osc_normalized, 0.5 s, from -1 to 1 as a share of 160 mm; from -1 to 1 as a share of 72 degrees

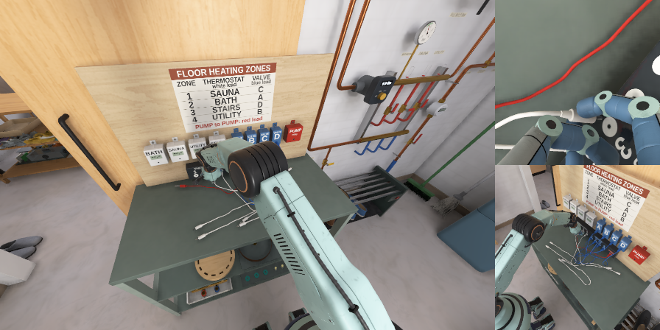R 681 189 46, 37 0 -93, 93 0 37, 18, tips 0 27 100, 11 2 133, -12 3 134. Base. Camera 53 186 685, 72 -21 -66, -28 -96 0

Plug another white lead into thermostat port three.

[0.000, 0.000, 0.000, 0.000, 0.000, 0.000, 0.96, 0.000, 0.000, 0.000, 0.000, 0.000, 0.000, 0.000, 0.000, 0.000, 0.000, 0.000, 0.000]
